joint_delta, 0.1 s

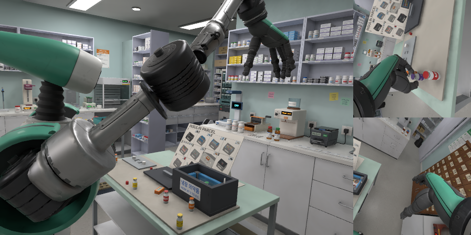R joints 135 16 -81 44 -95 99 -153, 568 -135 556, 0 0 -100, 100 0 0, 96, tips 15 -12 123, 21 106 124, 4 106 125, -13 107 122, -28 104 102. L joints 109 104 -119 47 142 -62 -110, 267 785 63, 20 28 -94, -87 50 -4, 15, tips 15 -25 124, 15 -68 125, 6 -44 74, -10 -40 66, -21 -39 59. Torso joints 282. Base. Camera 96 -665 523, 38 91 -15, 93 -38 4

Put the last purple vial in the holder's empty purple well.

L499500503501498499502493t500495500i500505500m500500499r500500499l500500500 B500500500
